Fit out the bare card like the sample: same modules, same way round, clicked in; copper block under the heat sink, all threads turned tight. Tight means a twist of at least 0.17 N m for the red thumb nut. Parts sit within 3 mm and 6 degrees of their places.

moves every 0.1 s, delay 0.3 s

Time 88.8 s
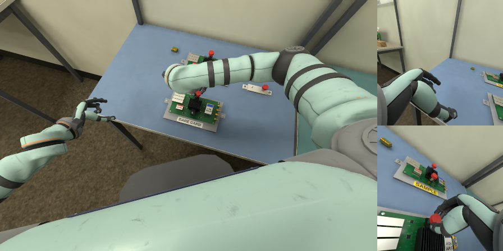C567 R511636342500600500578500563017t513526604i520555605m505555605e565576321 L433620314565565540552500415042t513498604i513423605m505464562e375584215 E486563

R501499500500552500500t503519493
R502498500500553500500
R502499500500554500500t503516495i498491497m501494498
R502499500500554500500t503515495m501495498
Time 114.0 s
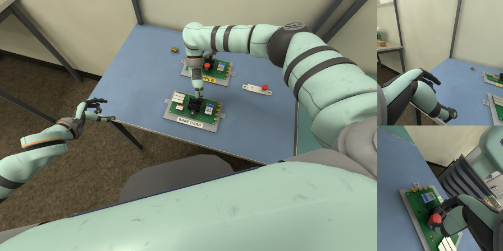C567 R511637343501600500496500400017t512525604i521555605m505554605e559565325 L433620314565565540552500415042t513498604i513423605m505464562e375584215 E486563

R501499498500552501500t504529486m500485493e543494488
R501499498500552501500t504531485i498484494
R501499498501551500500
R501500499501548500500
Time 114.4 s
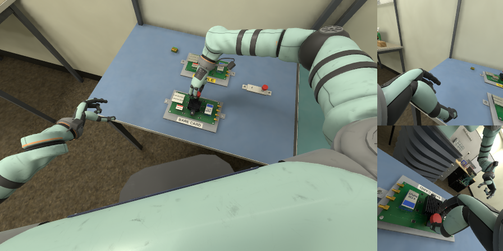C567 R511637343501600500426501433016t512526604i520555605m504553605e577565322 L432620314565565540552500415042t513498604i513423605m505464562e375584215 E486563

R500500499501543500500e503466505
R500499498500535501500e499475505
R499499497499529501500e511509493
R499499497499528500500e519534483
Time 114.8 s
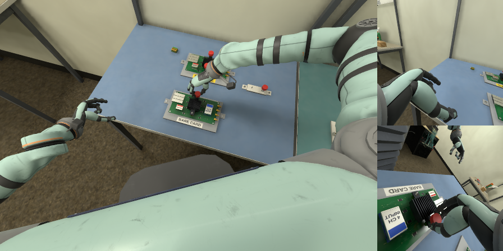C567 R511637343502600500400502510016t512526604i520555605m504554605e590553320 L432620314565565540552500415042t513498604i513423605m505464562e375585216 E486563

R500499498500534500500
R500500498501544500500
R500499499501551500500t509531485i497486495m500484493
R500499500501554500500
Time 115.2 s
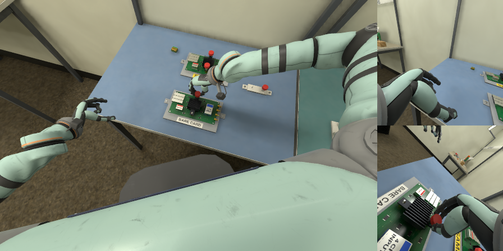C567 R511637342500600498416501553015t508526604i520553604m504554605e596562313 L432620314565565540552500415042t513498604i513423605m505464562e374584215 E486563

R500499500501542499500
R501499499501520499500t511531485m500483492
R501499499
Rt513531485m499482492
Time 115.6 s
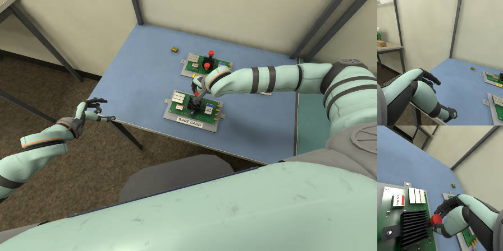C567 R511637342499600499471501596015t507526603i520553605m505555605e591578310 L432620314565565540552500415042t513498604i513423605m505464562e375584215 E486563

hold
R501499499500508500500t514531485
R501499499500521500500
R500498499500530500500
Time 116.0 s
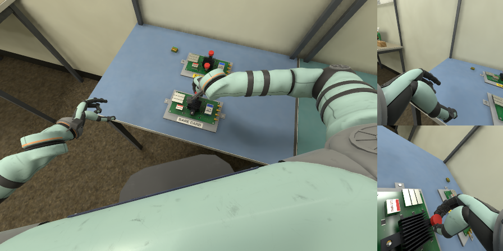C567 R511637342499600500475500597015t507526603i520553605m505555605e590580310 L432620314565565540552500415042t513498604i513423605m505464562e375584215 E486563

R500499499500532500500
R500499499500525499500t514531484i497485494
R500498499500513499500
R500498499500504500500t516531484e496500502
